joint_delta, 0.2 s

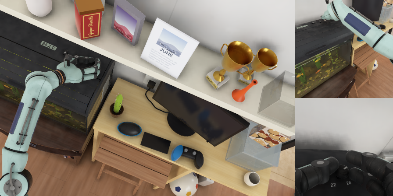R joints -47 85 -108 35 27 60 98, 917 -21 1140, 83 -39 -38, -31 -91 26, 12, tips 0 -20 176, 15 12 175, -15 19 178. L joints -27 -39 -27 113 -4 67 20, 390 317 1263, 67 -62 -39, -65 -75 8, 152, tips 0 92 177, 15 -91 178, -15 -91 178. Torso joints 388. Camera 334 -268 2243, 43 -2 -90, 35 -92 19

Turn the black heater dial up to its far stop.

R503499501497500501499513t500491500i500510501m500507500 L499501500500500500500500
